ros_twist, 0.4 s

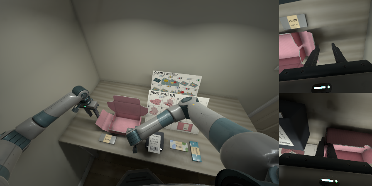R 457 -29 24, 48 -14 -87, 28 96 0, 9. L 577 308 101, 0 0 -100, 28 96 0, 50. Base. Camera 135 -5 806, 68 -6 -73, -9 -100 0

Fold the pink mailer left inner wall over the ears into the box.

right_twist: {linear: {x: 0.000, y: 0.000, z: 0.000}, angular: {x: 0.00, y: 0.00, z: 0.00}}
right_gripper: {position: 0.007}
left_twist: {linear: {x: -0.043, y: -0.149, z: -0.031}, angular: {x: -0.49, y: 0.14, z: 0.00}}
left_gripper: {position: 0.050}
cmd_vel: {linear: {x: 0.000, y: 0.000}, angular: {z: 0.000}}
